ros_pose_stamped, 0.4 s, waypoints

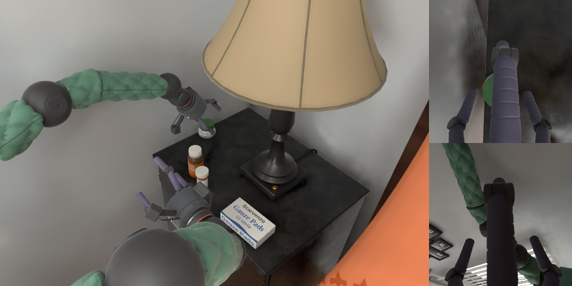R 520 112 200, -3 100 9, -4 8 -100, 102. L 855 354 52, 60 0 -80, 40 -87 30, 86. Camera 289 -410 792, 46 59 -66, 79 -61 -1
right_pose: {position: {x: 0.5203, y: 0.1118, z: 0.2003}, orientation: {x: -0.676, y: 0.000, z: 0.025, w: 0.736}}
right_gripper: {position: 0.1019}
left_pose: {position: {x: 0.8555, y: 0.3538, z: 0.0519}, orientation: {x: 0.917, y: 0.244, z: 0.306, w: 0.083}}
left_gripper: {position: 0.0860}

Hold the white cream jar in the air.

right_pose: {position: {x: 0.5203, y: 0.1118, z: 0.2002}, orientation: {x: -0.676, y: 0.000, z: 0.025, w: 0.736}}
left_pose: {position: {x: 0.8559, y: 0.3540, z: 0.0521}, orientation: {x: 0.917, y: 0.242, z: 0.306, w: 0.083}}
left_gripper: {position: 0.0474}
